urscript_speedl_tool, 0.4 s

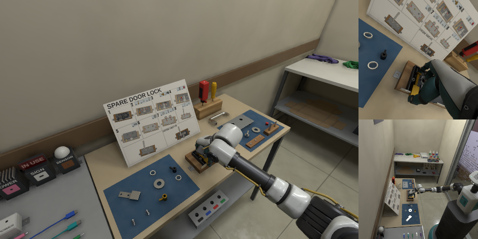R 91 601 506, 0 100 -2, -50 1 87, 48, tips 15 3 125, 15 88 125, 6 45 62, -10 43 56, -22 42 51. Base. Camera 1452, -2 61 79, 100 3 0

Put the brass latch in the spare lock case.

speedl(in_tool([-0.004, 0.001, 0.001, 0.00, 0.00, 0.11]), a=5)
rq_move(167)
set_thumb([0.000, 0.000, 0.000])
set_index([0.000, 0.000, 0.000])
set_middle([0.000, 0.000, 0.000])
set_ring([0.000, 0.000, 0.000])
set_little([0.000, 0.000, 0.000])
set_base([0.000, 0.000, 0.000])
